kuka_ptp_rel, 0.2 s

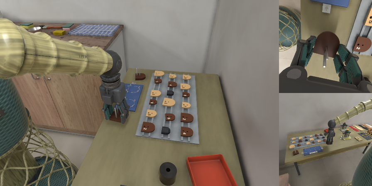R joints 123 0 63 107 -62 -59 -3, 549 229 74, 1 0 -100, 100 6 1, 57. Torso joints 526. Base. Camera 860 -217 591, -33 72 -61, 92 39 -4

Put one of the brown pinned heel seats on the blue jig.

PTP_REL {A1 1.02, A2 -2.15, A3 -0.73, A4 -1.28, A5 2.10, A6 1.26, A7 7.70}
GRIP(53.0)
